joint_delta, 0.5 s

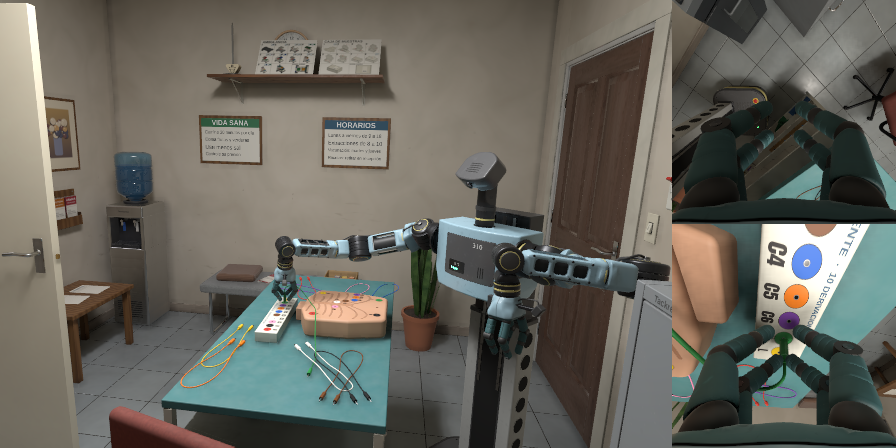R joints 50 56 -32 58 44 -102 16, 482 -585 79, -12 -24 -96, 88 -48 1, 18, tips 19 -17 131, 19 17 131, -19 9 130, -19 -8 130. L joints 131 78 -118 126 -80 100 47, 368 321 211, 0 10 -99, 100 0 0, 23, tips 19 19 131, 19 -20 131, -19 -20 131, -19 19 131. Torso joints 685. Base. Camera 1261 870 693, -56 -80 -19, -82 57 2

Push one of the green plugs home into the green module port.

R497486495471494524492500t500500500i500500500m500482491r500517492 L498492500495502498501501t500501500i500500500m500500500r500501499 B500500500
